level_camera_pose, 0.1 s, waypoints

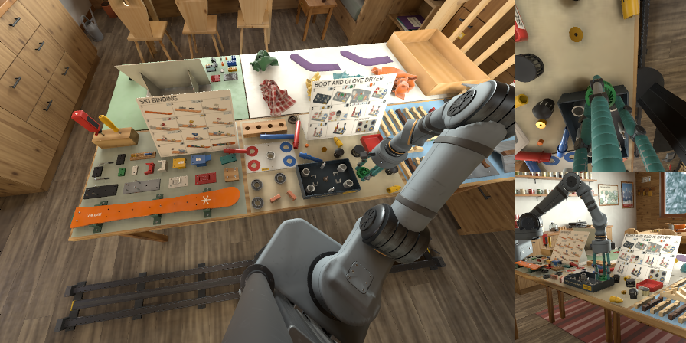R 498 743 353, 1 100 1, 68 0 -73, 53. Base. Camera 828, 0 90 44, 100 0 0
R625686338501600501568500427053 B500500500

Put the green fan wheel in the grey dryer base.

R607684338500600500570500429040
